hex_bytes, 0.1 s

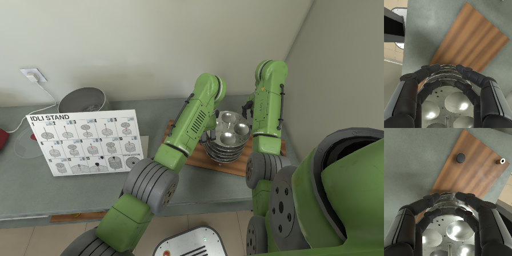R 257 619 467, 4 100 1, 32 0 -95, 28, tips 18 -22 146, 18 22 146, -18 22 147, -18 -22 147. L 44 620 393, -3 100 -1, -33 0 94, 27, tips 18 22 147, 18 -22 147, -18 -22 147, -18 22 146. Base. Camera 811, 0 82 57, 100 0 0

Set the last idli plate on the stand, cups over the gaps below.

821801801800800800B778007CD80080083380080083C7FB8007C87FC81C7FB803800800800BD08008128008007ED8008007E17FD800816803800800800
